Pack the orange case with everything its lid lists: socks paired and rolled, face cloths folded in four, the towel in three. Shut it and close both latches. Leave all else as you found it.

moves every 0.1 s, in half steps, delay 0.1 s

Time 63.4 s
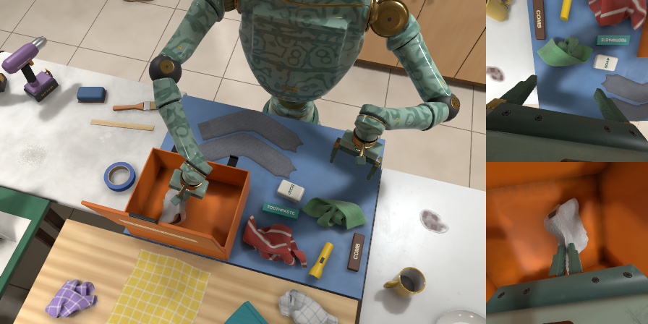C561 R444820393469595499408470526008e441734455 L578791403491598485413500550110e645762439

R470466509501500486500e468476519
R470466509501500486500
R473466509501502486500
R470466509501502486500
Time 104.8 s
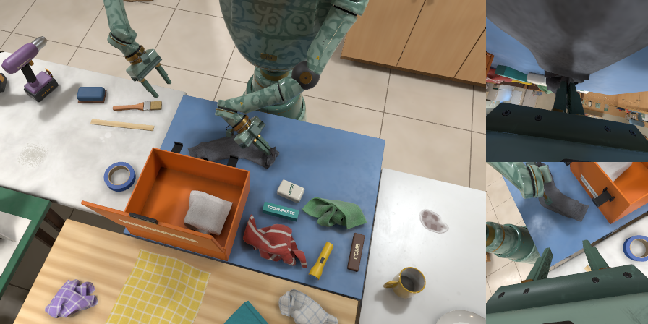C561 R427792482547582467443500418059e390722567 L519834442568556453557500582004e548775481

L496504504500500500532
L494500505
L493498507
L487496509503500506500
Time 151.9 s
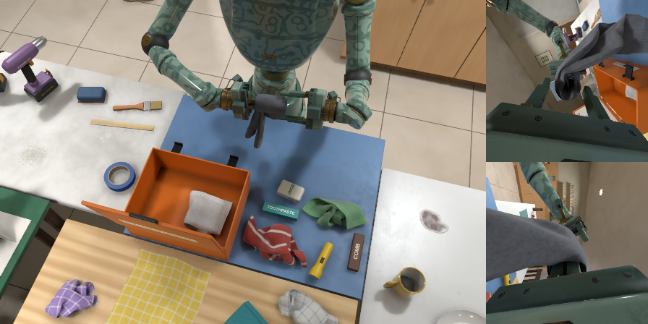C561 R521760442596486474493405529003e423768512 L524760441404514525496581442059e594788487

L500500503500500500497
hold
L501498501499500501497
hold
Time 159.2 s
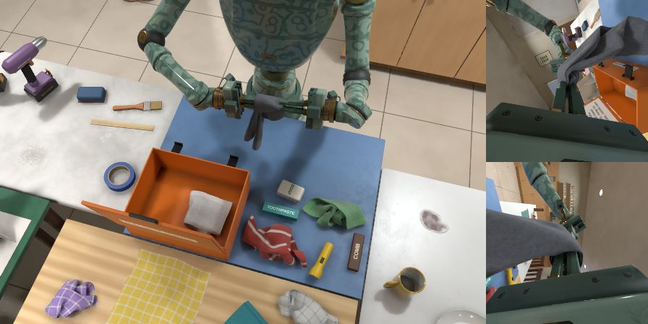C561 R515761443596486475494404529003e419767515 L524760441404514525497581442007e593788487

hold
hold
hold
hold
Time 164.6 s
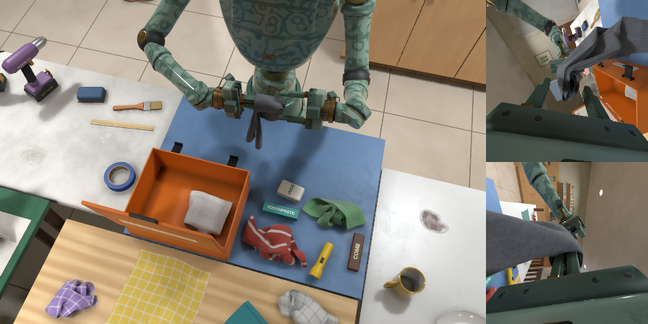C561 R515761443596486475494404529003e419767515 L523760441404514525497581442062e593788488

L481502506
L483502508
L483504508
L483504508
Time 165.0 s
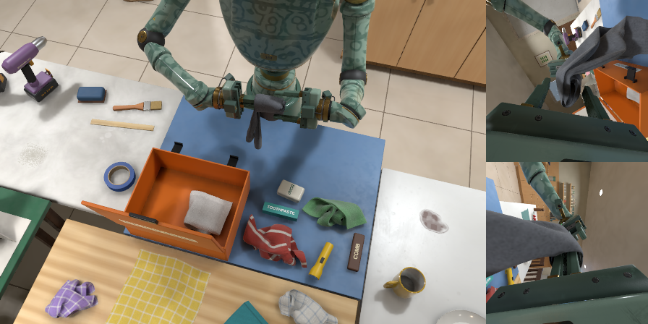C561 R515761443596486475494404529003e419767515 L519761442404514525497581442062e590789489

L488502505
hold
hold
hold
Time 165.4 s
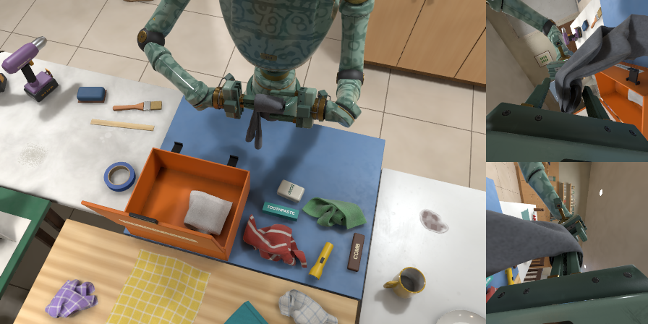C561 R515761443596486475494404529003e419767515 L517762443404514525497581442062e588790489

hold
hold
hold
L500498500499500501496
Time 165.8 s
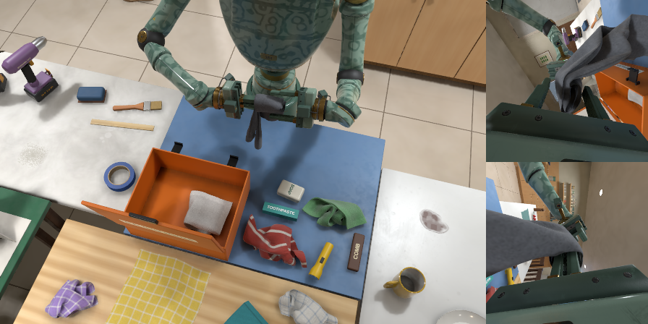C561 R515761443596486475494404529003e419767515 L517762443404514525497581442062e588790489

hold
L500500500500500500496
hold
L500498503500500500496
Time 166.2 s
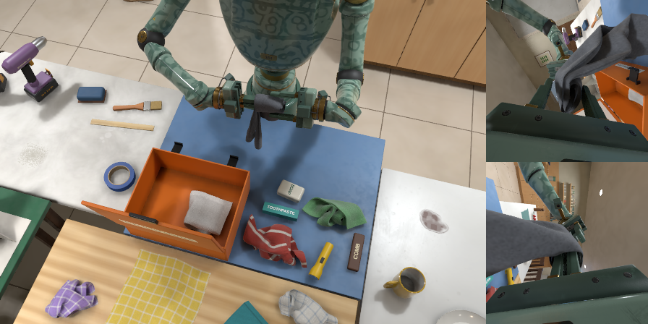C561 R515761443596486475494404529003e419767515 L517762443404514525497581441054e588790489

L500498503
L500500500500500500496
L500500500
L501498501500500500496
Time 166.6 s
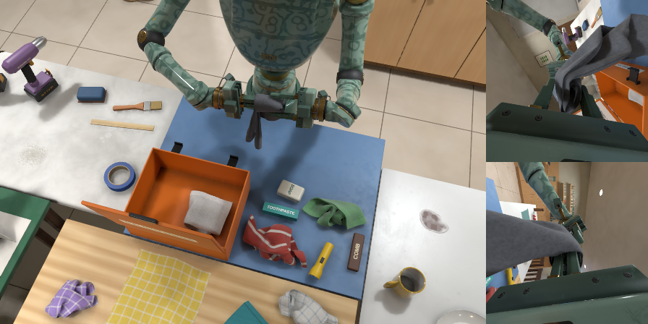C561 R515761443596486475494404529003e419767515 L517762443404514525497581441046e588790489

hold
L500500500500500500496
hold
hold
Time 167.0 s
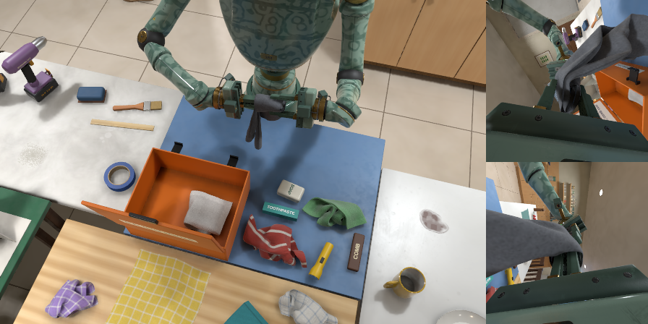C561 R515761443596486475494404529003e419767515 L517762443404514525497581441038e588790489

L500498503500500500496
hold
L501500501500500500496
hold
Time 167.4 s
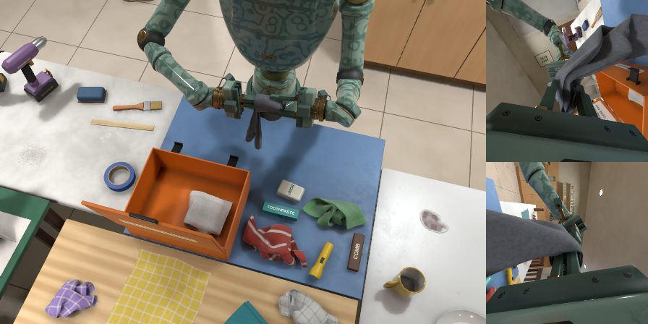C561 R515761443596486475494404529003e419767515 L517761443404514525497581441031e588790489

L500500500500500500496
hold
L500500500500500500496
hold
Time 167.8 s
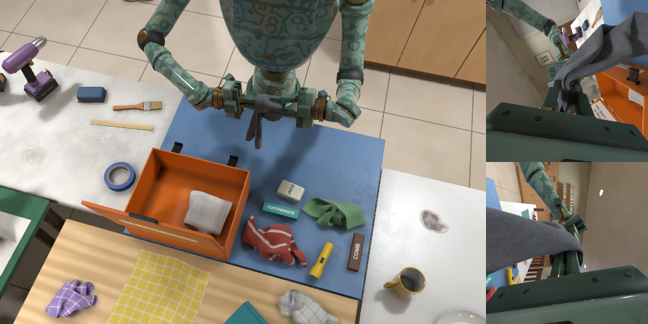C561 R515761443596486475494404529003e419767515 L517761443404514525496581442024e588790489

L500500500500500500497
hold
hold
L501500501500500500496
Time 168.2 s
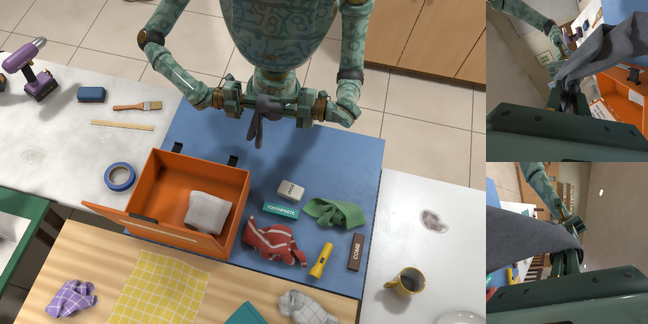C561 R515761443596486475494404529003e419767515 L517761443404514525496581442021e588790489

hold
L499500501499500499496
hold
L499500501500500500496
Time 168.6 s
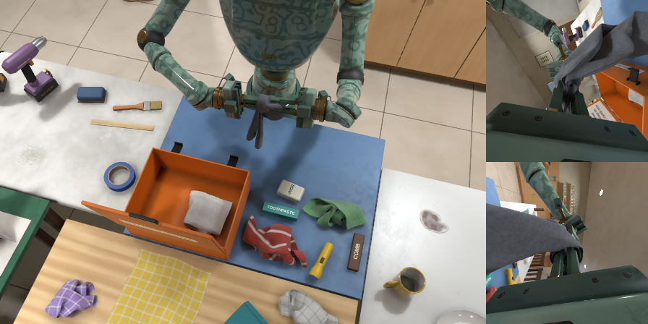C561 R515761443596486475494404529003e419767515 L517761443404514525496581442015e588790489

hold
L500500500500500500497
hold
L500500500499500499497
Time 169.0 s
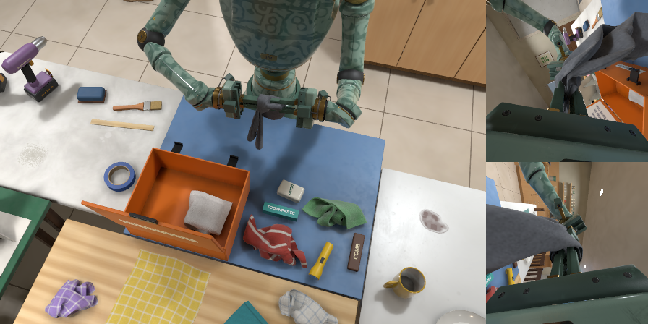C561 R515761443596486475494404529003e419767515 L517761443404514526496581442011e588789489

hold
hold
L500500500500498500500
hold
hold
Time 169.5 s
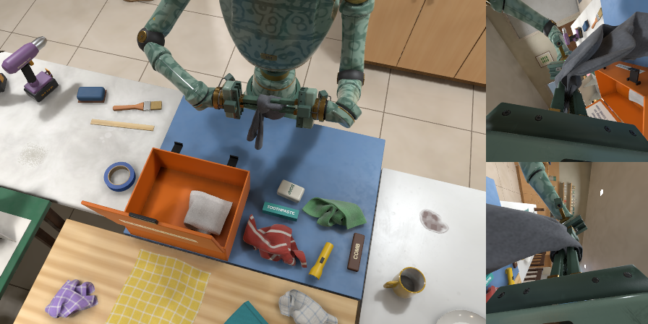C561 R515761443596486474494404529003e419767515 L517761443404514526496581442010e589789489

hold
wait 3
R501498501501500499508
hold
hold
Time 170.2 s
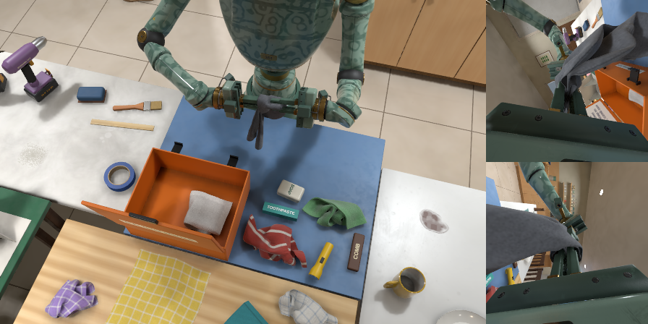C561 R515761443596486474494404528003e419767515 L517761443404514525496581442010e588790489

hold
R499498501
R490500504
R480502508
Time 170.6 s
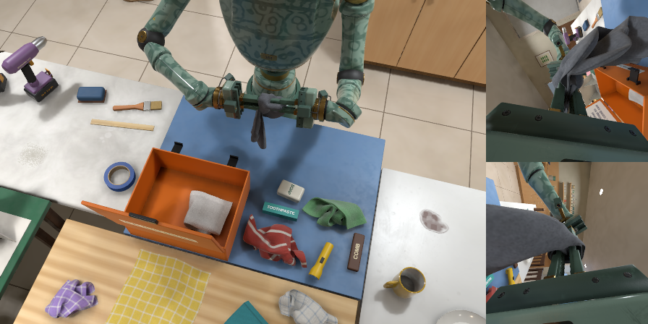C561 R515761443596486474494404528011e419767516 L517761443404514525496581442010e588790489

R476502509 L499500501500500500497
R477502508
R476504506
R476504506
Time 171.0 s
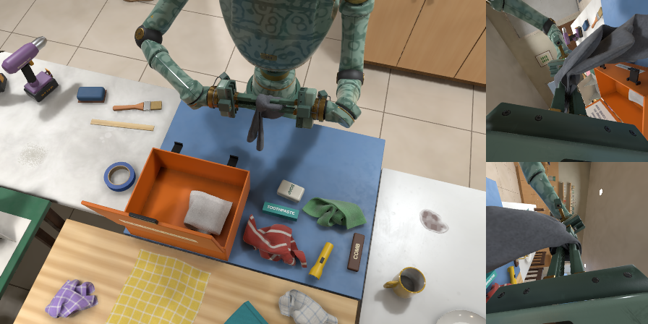C561 R510762445596486474494404528011e416767519 L517761443404514525496581442009e588790489

R477502508
R473502509499500501509
R461506511
R457506513
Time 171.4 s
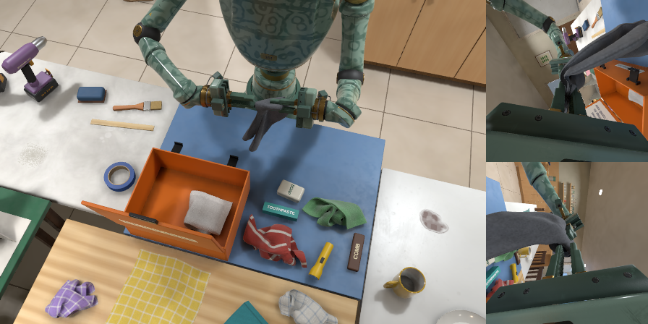C561 R504763446596486474494404529020e414767523 L517761443404514525496581442009e588790489

R471504507
hold
hold
hold
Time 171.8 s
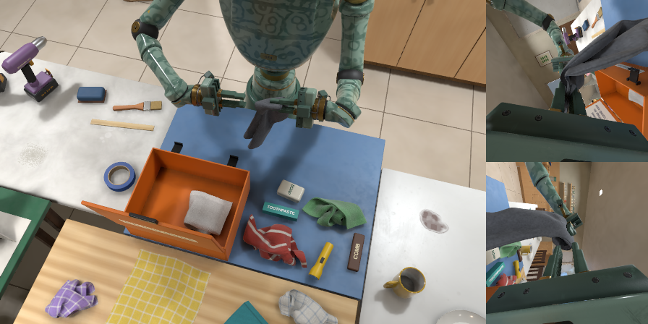C561 R498764448596487474494404529020e413768527 L517761443404514525496581442009e588790489

hold
R491498503487502504506
R483500505476502509512
R480502508471502510500
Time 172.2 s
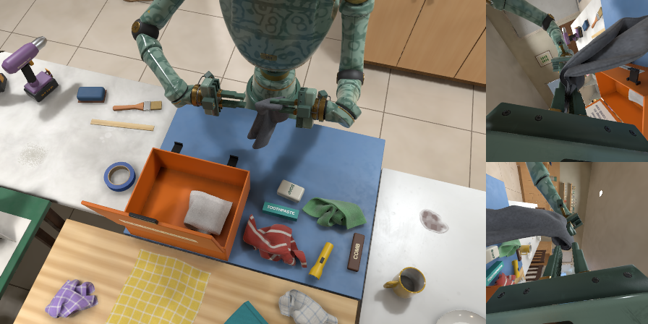C561 R498763448596487474495406532026e412768527 L517761443404514525496581442009e588790489

R481500506470504512506
R481500506470504512500
R480500505470502512506
R480502505470502512500
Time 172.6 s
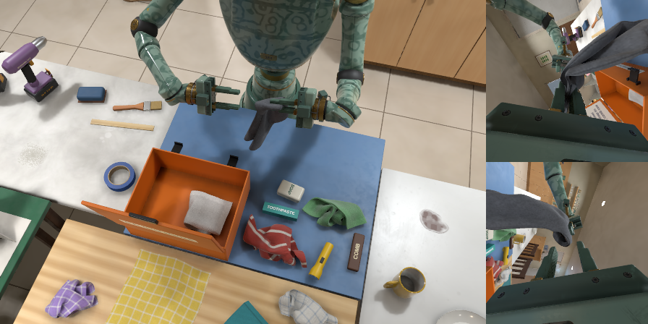C561 R493764449596489475505415553038e411768530 L517761443404514525496581442009e588790489

R480502508471504510506
R480500508471504510500
R483500505473502512500e501506513
R490500504484502506500
